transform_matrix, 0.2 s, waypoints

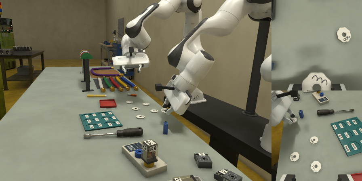R 535 -171 200, 15 79 -59, 97 -24 -7, 56. L 468 114 76, 45 -28 -85, -21 -96 20, 39. Camera 911 908 383, -34 -91 -25, -94 34 2
right matrix: 0.200 0.968 0.151 0.535 0.558 -0.239 0.794 -0.171 0.805 -0.074 -0.588 0.200; gripper: 0.056
left matrix: 0.870 -0.208 0.447 0.468 -0.087 -0.957 -0.277 0.114 0.485 0.202 -0.851 0.076; gripper: 0.039

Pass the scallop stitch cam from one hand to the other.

right matrix: 0.006 1.000 0.003 0.503 0.441 -0.005 0.897 -0.111 0.897 -0.004 -0.441 0.152
left matrix: 0.878 -0.003 0.479 0.500 0.235 -0.869 -0.436 0.008 0.417 0.495 -0.762 0.104; gripper: 0.031
